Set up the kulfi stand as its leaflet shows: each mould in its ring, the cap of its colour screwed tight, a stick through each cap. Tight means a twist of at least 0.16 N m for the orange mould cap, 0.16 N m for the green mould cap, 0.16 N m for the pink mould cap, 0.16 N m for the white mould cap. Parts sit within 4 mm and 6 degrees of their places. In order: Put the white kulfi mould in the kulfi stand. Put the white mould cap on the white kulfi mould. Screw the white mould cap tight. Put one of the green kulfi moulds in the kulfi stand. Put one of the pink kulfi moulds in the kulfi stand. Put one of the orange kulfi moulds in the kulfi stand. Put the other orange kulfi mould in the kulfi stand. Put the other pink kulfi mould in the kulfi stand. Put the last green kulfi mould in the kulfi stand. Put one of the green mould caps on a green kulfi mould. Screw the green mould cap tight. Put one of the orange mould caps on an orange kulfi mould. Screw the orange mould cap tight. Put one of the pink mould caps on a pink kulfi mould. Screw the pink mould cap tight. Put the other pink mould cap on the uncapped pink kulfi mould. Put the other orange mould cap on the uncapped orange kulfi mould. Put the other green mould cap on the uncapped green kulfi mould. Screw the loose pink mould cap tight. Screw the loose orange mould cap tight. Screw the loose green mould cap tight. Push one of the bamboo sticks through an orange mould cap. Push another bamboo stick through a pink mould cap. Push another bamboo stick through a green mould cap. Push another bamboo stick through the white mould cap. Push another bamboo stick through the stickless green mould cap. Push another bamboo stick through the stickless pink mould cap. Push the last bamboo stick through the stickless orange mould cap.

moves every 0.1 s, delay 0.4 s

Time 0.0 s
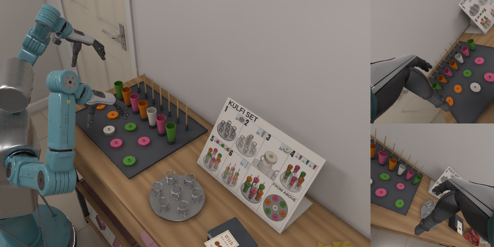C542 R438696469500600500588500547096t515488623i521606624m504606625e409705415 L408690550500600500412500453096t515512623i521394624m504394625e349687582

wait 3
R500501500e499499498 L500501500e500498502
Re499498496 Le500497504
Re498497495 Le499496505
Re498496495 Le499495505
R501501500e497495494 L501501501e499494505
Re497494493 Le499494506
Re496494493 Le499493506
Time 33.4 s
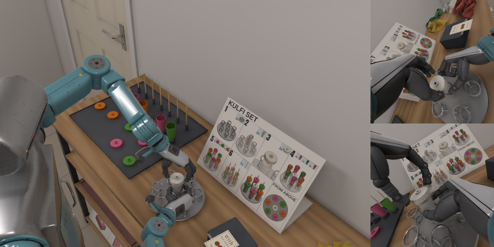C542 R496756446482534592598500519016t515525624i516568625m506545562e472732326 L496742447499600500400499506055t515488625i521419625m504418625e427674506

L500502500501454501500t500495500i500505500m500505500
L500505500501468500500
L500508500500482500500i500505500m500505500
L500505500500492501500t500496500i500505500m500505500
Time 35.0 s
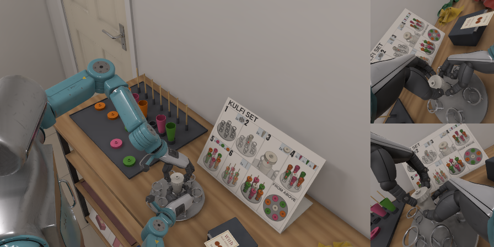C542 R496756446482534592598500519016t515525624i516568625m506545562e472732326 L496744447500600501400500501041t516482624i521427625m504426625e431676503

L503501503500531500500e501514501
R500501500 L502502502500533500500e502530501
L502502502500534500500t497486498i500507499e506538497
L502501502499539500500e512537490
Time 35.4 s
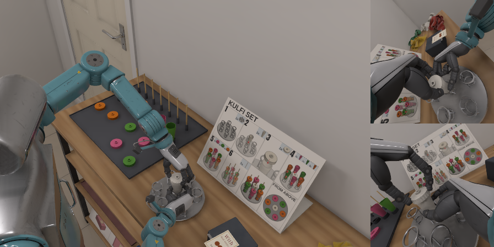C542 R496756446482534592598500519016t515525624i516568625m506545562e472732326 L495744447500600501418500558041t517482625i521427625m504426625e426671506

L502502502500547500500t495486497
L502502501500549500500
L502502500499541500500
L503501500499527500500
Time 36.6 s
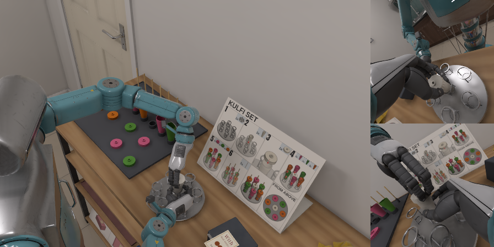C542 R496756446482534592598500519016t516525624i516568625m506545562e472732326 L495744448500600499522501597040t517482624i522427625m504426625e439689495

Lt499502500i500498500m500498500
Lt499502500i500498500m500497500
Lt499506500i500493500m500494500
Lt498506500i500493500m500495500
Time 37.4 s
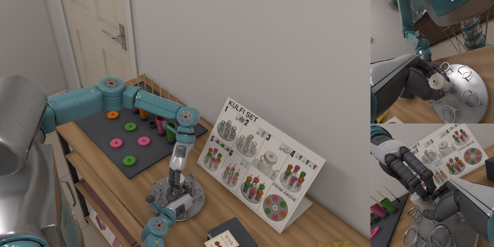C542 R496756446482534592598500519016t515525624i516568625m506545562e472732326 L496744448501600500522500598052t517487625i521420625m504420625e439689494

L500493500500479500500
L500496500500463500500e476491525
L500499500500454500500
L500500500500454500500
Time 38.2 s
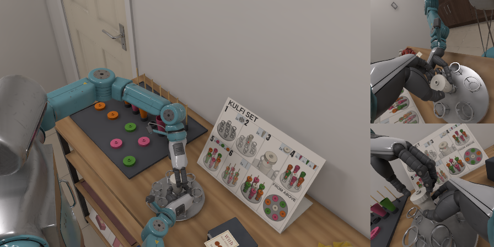C542 R496756446482534592598500519016t515525624i516568625m506545562e472732326 L496742448500600501466499594055t516488625i521418625m504418625e430686504

L500500499500460500500
L501500500500458500500
Rt502523493 L502500500500454499500
L503500500500450499500
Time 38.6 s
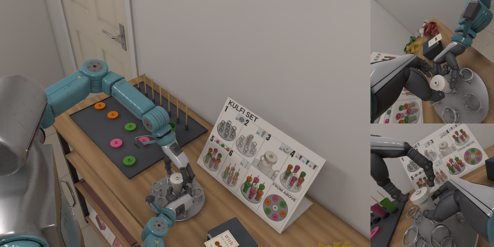C542 R496756446482534592598500519016t515525624i516568625m506545562e472732326 L496742448500600501419499558055t516488625i521418625m504418625e424680508

L502500500500448499500e530507475
L501500500500448500500
L501500501500448500500
L501501501501449501500t499498500i500502500m500502500e531505463
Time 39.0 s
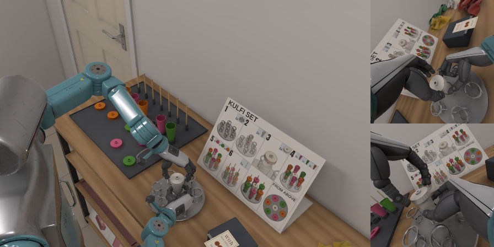C542 R496756446482534592598500519016t515525624i516568625m506545562e472732326 L496742447500600500400500498055t516488625i521418625m504418625e427681506

L500504500501459501500t499495500i500505500m500505500e525496468
L500507500501473501500m500505500e516493478
L500506500500486501500t500496500i500505500m500505500e508496488
L500503500500496500500t500496500i500505500m500505500e502498497
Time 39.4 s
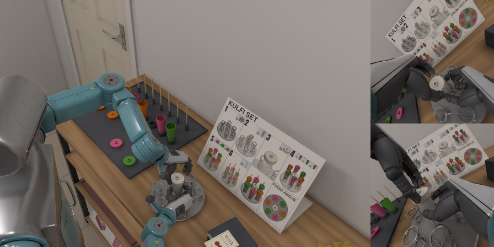C542 R496756446482534592598500519016t515525624i516568625m506545562e472732326 L496742448501600499429500430055t516488625i521418625m504418625e439685495

L500501500500509500500t500496500i500505500m500501500
L500501500500521500500t500501500i500505500
L499501500500536500500t500495499i500502499m500502499
L499501500500549500500t500487498i499506499m500505499
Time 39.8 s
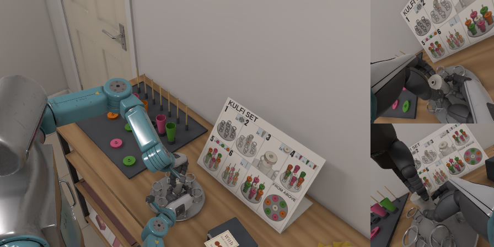C542 R496756446482534592598500519016t515525624i516568625m506545562e472732326 L497744448500600500457500410046t515484625i521424625m504423625e446684485

L499501500500555501500t501480496i499509498m500507498
L499501500500557500500i499510498
L500501501500555500500t500481496i500511498m501508498e468493528
L499502502500552500500
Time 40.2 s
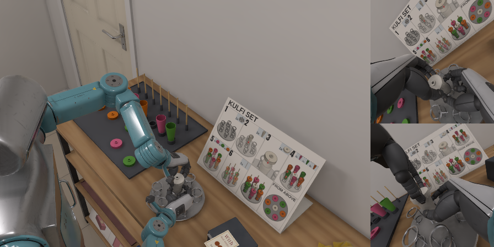C542 R496756446482534592598500519016t515525624i516568625m506545562e472732326 L496744447500600500426500433043t516484625i521426625m504424625e443682491

L500502502499546500500
L501502502499540500500
L501502502499536500500
L502502502500534500500
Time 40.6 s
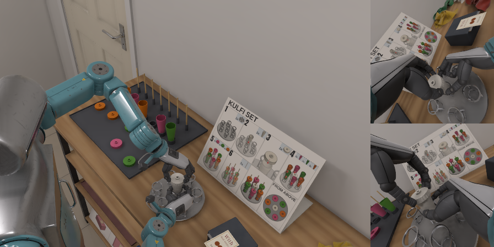C542 R496756446482534592598500519016t515525624i516568625m506545562e472732326 L496744447499600501400499508041t516482624i521427625m504425625e429680505

L502501502500534500500
L502502502500535500500e507526495
L502502501500537500500t497481496e510534491
L502502502500544501500
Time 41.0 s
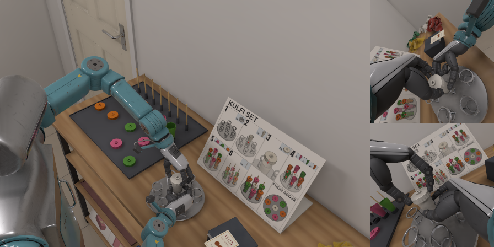C542 R496756446482534592598500519016t516525624i516568625m506545562e472732326 L495744447500600500421500561041t516482624i522428625m504425625e424677508

L502502501500549501500
L502501500499544500500
L501501501499534500500t493481496m500506499
L501501501500521500500
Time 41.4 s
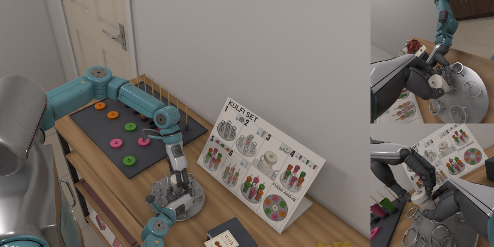C542 R496756446482534592598500519016t516525624i516568625m506545562e472732326 L495744448500600501463499593041t518482624i522428625m504426625e427685506

hold
Lt491481496
hold
Rt500518495i502483495 Lt494485497i500509498m501505498
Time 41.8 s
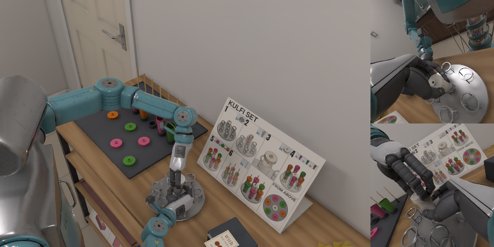C542 R496756445483534592598500518016t516525624i515568625m506545562e472732326 L496744448500600499518501598041t520482624i521427625m504426625e437690496

Rt500507499i501493499 Lt497494499i500504499m500502499
Rt500499500i500501500 Lt500501500i500499500m500499500
Rt500499500
Rt500498500i500501500 L501501500t500502500i500499500m500498500
Rt500498500i500501500 Lt499502500i500498500m500498500
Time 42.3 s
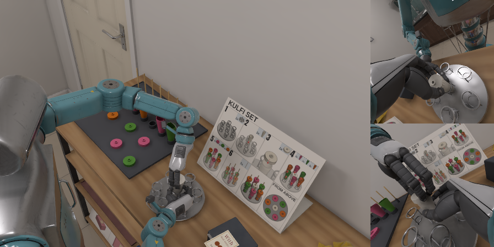C542 R496756446483534592598500518016t516525624i515568625m506545562e472732326 L495744448500600500521500598041t519482624i522426625m503425625e439690495

Rt500494500i501505500m500500501 Lt499505500i500495500m500494500
Rt499493500i500508500m500499506 Lt497505500i499494500
Rm500500507 Lt496503500
Rt499497500i499503500m500500506 Li500498500m501499500
Rm500500506
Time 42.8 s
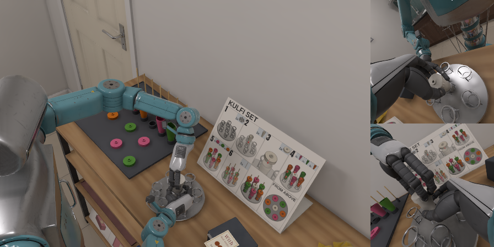C542 R496756446482534592598500519020t516523624i515571625m506545562e472732326 L496745448500600500522500598046t520484624i522424625m503423625e439690494

R501499496i500499500m500499505 L500496500t499500500
R502497492 L500490500
R504494484 L500481501500499500500
R507491477 L499475503500498500500e498485505
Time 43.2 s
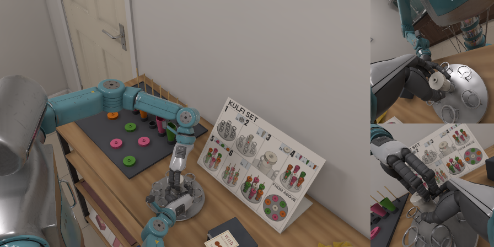C542 R496756446482534592598500519030t516516624i515578625m506544569e472732326 L496745448500600500522500598055t517488624i521418625m503418625e439690494

R511488468 L499475511500494500500
R514485462 L498479520500488500500t499500500
R518483459e507476461 L497489532500481500500
R522481457 L496497542500475500500
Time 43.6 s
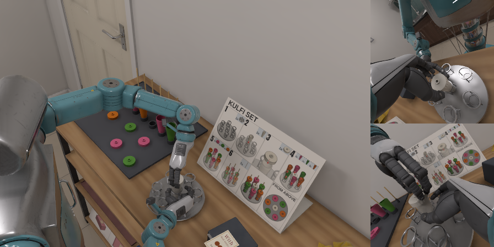C542 R497755442482534592598500519029t515516624i515577625m506543574e473731323 L496741448500600500522500598055t516489624i522418625m504418625e439689495

R523481456 L495504548500472501500
R523481456 L494507550500470500500
R521483460 L494509551500469500500e463500522
R518485465 L495508552500469500500e465498518
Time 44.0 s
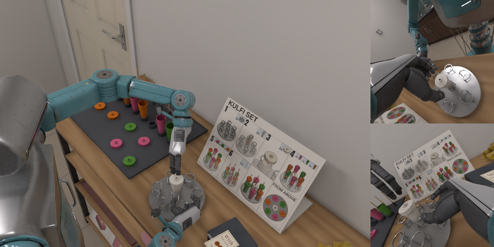C542 R503749427482534592598500519029t515516624i515577625m506543574e475724308 L495732456501600500505500600055t515489624i522418625m504418625e433684502

R513489475 L495508552500470500500e466497515
R509493484 L494509551500470500500
R505497492 L495508551500470500500
L495508551500470500500
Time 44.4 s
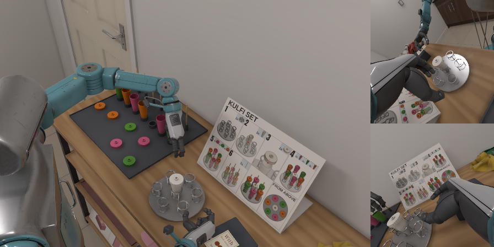C542 R512741409482534592598500519029t515516624i515577625m506543574e475713293 L493735477500600500462500592055t515489624i522418625m504418625e417684512

L495507546500472499500
L495506539501476499500
L497505529501483500500
L498503519500489500500
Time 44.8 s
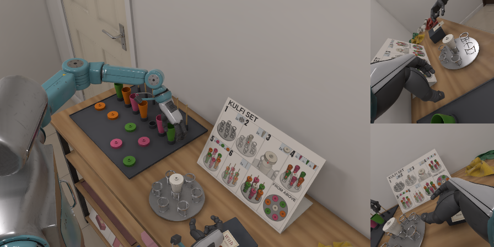C542 R516738401482534592598501519029t515516624i515577625m506543574e474707287 L490738499500600500425500567055t515489624i522418625m504418625e404684517

L499502509500495500500
hold
hold
hold
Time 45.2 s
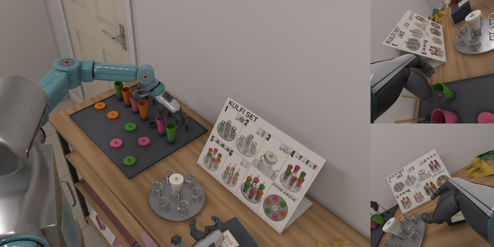C542 R516738401482534592598500519029t515516624i515577625m506543574e474707287 L488741516500600500407500537055t515489624i522418625m504418625e397684519

L501503500
L500508501t500497500i500503500m500503500
L500514501i499502500m500501500
L500516501t500492500i499505500m500502500e501501499
L500513501t500499500i500501500
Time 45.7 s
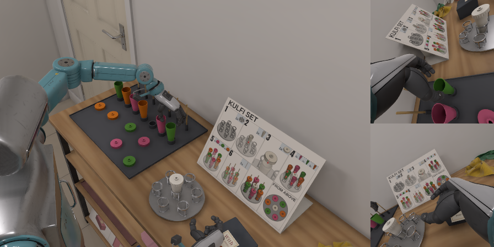C542 R516738401482534592598500519029t515516624i515577625m506543574e474707287 L488741518500600500405500533055t515489624i522418625m504418625e396684519

L500508500t500495500i500504500m500503500
L499506499t500502500i500499500m500501500
L500502500
hold
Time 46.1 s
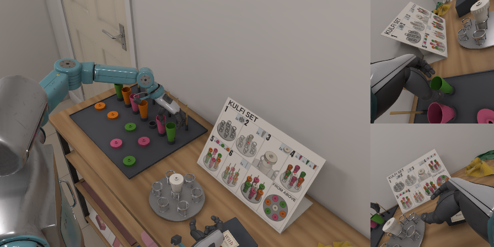C542 R516738401482534592598500519029t515516624i515577625m506543574e474707287 L488746519500600500406500533050t515485624i521421625m504420625e397685519

Lt500497500i500503500m500503500
Lt500495500i500505500m500505500
hold
Lt500496500i500505500m500505500
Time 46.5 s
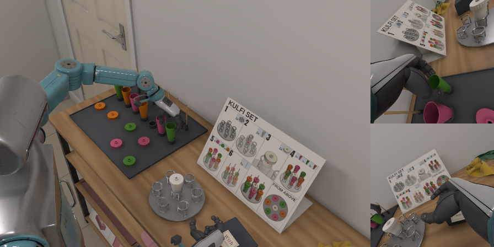C542 R516738401482534592598500519029t515516624i515577625m506543574e474707287 L488749519500600500406500533047t515484625i521422625m504422625e397686519

Lt500496500i500505500m500505500
Lt500496500m500505500
Lt500498500i500501500m500501500
Lt500492498i500503499m500501499
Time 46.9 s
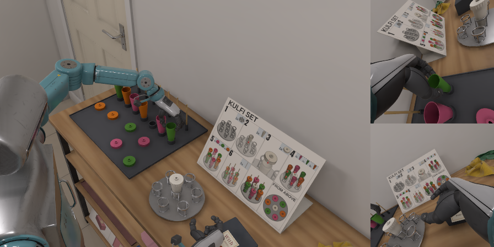C542 R516738401482534592598500519029t515516624i515577625m506543574e474707287 L488748519500600500406500533040t515481625i521426625m504426625e397686519

Lt501487498i500506499m500502499
Lt501486497i500508498m500504498
Lt501487497i500509498m500506498
L500499500t501487497
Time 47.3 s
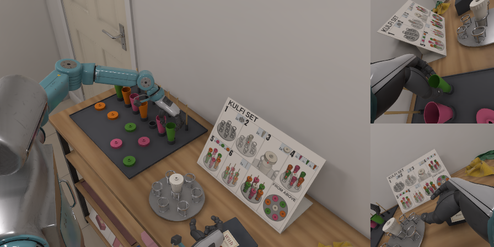C542 R516738401482534592598500519029t515516624i515577625m506543574e474707287 L488748519500600500406500533037t515480625i521428625m504428626e397686519

L500494500m500506499
L500488499
L501480498
L502474495
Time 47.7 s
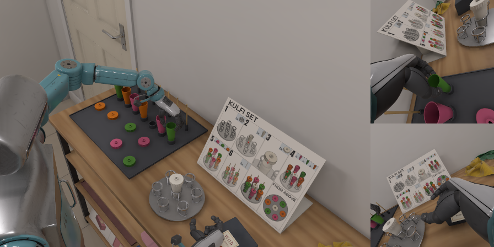C542 R516738401482534592598500519029t515516624i515577625m506543574e474707287 L488748519500600500406500533035t515478624i521429625m504428625e397686519

L505472486500501500500
L508477475500503500500
L512485462500505500500
L515493453500506500500
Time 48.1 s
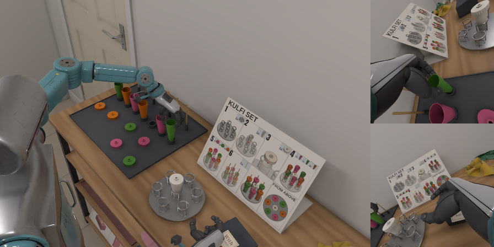C542 R516738401482534592598500519029t515516624i515577625m506543574e474707287 L488742518500600500406500533035t515478624i521429625m504429625e396684519

L517498449500506500500e521496495
L518500447500506500500e525496493
L518501446500506500500e529498490
L517501446499507500500e530499488
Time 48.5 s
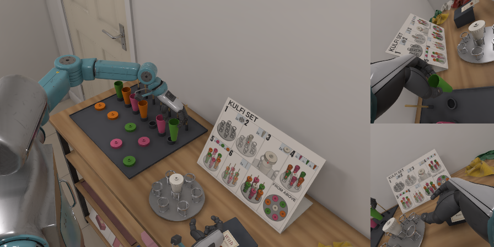C542 R516738401482534592598500519029t515516624i515577625m506543574e474707287 L492734506500600500407500538035t515478624i521429625m504429625e399682519

L517501446499507500500e531499486
L518501446500506500500e534499483
L518500446500506500500e533499481
L517500447500507500500e532500479
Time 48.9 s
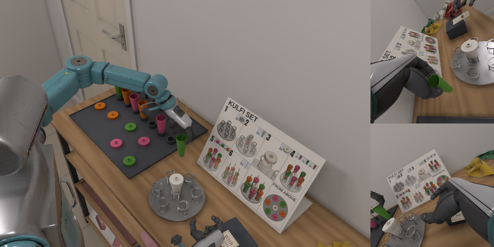C542 R516737401482534592598500519029t515516624i515577625m506543574e474707287 L500734483500600500411500546035t515478624i521429625m504429625e409680516

L515500452500506499500e529500479
L513501459500505499500e525500480
L510500471499503500500
L506500482499502500500
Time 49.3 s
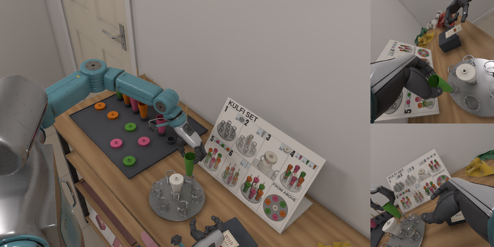C542 R516738401482534592598500519029t515516624i515577625m506543574e474707287 L508734460500600500416500554035t515478624i521429625m504429625e423680509

L502500492
hold
L500500500
hold
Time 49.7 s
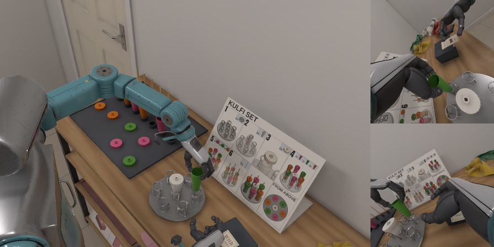C542 R516738401482534592598500519029t515516624i515577625m506543574e474707287 L513734445500600500420500559035t515478624i521429625m504429625e434680500

L500501500
L500503500501500499500
L499505501
L498509501500500499500
L498514501500500498500
L499518500
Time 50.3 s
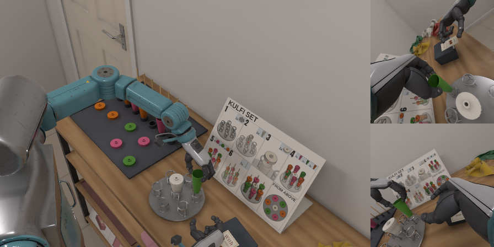C542 R516738401482534592598500519029t515516624i515577625m506543574e474707287 L513734443500600500420500560035t515478624i521429625m504429625e435680499

L500519500
L500515500
L500510500
L500505500
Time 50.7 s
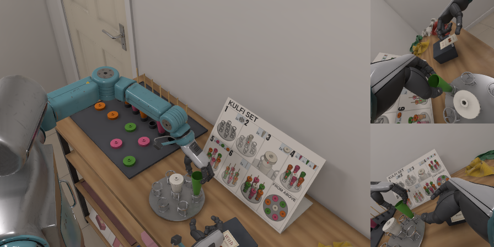C542 R516738401482534592598500519029t515516624i515577625m506543574e474707287 L513738444502600500420502560035t515478624i521429625m504429625e434682500

hold
hold
hold
L500500500
